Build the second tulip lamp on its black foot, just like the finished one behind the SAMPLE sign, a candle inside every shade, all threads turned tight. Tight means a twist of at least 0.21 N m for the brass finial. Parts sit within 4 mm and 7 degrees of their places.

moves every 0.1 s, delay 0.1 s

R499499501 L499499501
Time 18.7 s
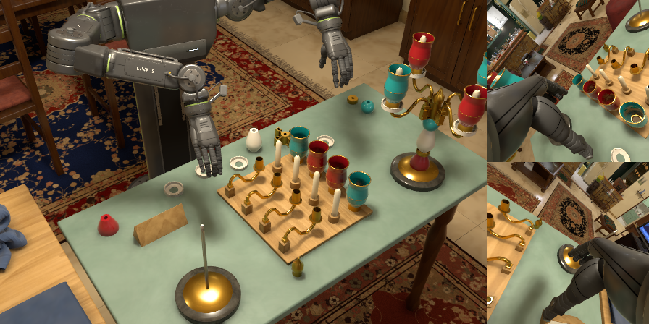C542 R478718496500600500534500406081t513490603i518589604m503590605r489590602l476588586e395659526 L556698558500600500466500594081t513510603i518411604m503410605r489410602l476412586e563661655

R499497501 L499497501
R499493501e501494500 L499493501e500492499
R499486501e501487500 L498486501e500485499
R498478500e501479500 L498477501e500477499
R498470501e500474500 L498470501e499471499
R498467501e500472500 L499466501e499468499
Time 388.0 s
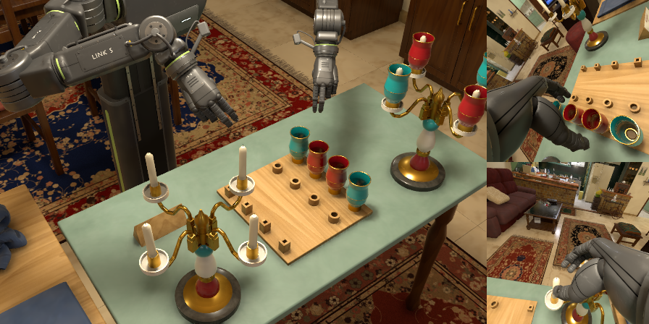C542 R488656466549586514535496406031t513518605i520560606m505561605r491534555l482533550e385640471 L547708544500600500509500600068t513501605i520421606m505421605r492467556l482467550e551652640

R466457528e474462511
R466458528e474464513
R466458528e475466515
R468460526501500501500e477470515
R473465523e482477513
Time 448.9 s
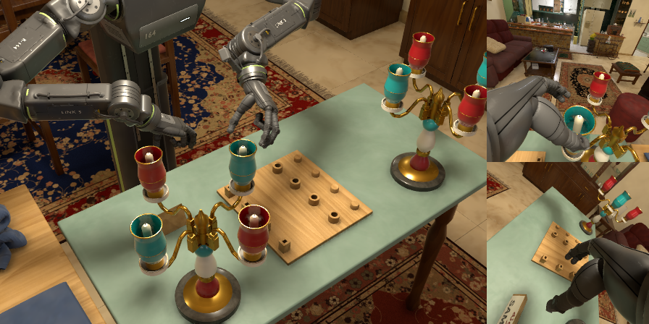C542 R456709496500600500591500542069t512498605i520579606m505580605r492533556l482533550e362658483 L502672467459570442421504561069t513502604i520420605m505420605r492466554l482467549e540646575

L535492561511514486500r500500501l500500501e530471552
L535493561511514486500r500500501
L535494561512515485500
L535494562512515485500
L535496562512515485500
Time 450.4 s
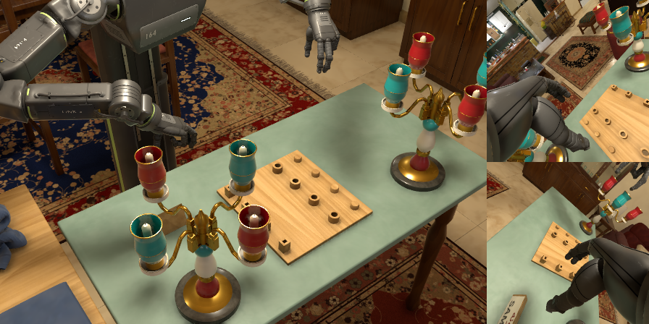C542 R456708496500600500591500542069t512498605i520579606m505580605r492533556l482533550e362658483 L544672538495600495469503595069t513502604i520420605m505420605r492466555l482468550e552633638

L510502519e497502513
hold
hold
hold
hold
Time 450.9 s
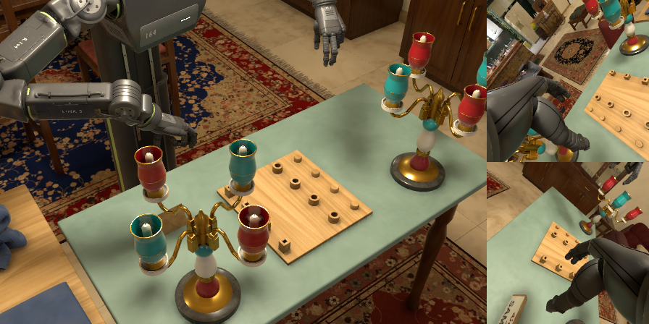C542 R456708496500600500591500542069t512498605i520579606m505580605r492533556l482533550e362658483 L548673544500600500475500597069t513502604i520420605m505420605r492466555l482468550e551633642

hold
hold
L498500500
hold
hold
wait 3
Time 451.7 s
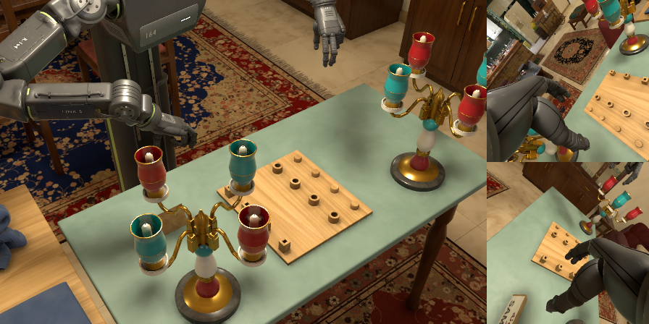C542 R456708496500600500591500542069t512498605i520579606m505580605r492533556l482533550e362658483 L547673544500600500475500597069t513502604i520420605m505420605r492466555l482468550e551633642

hold
hold
hold
hold
hold
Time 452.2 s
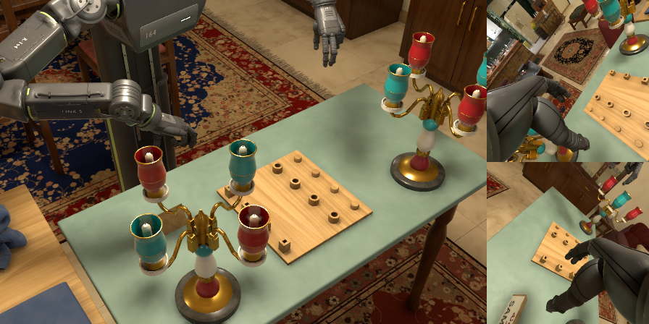C542 R456708496500600500591500542069t512498605i520579606m505580605r492533556l482533550e362658483 L547673544500600500475500597069t513502604i520420605m505420605r492466555l482468550e551633642

done
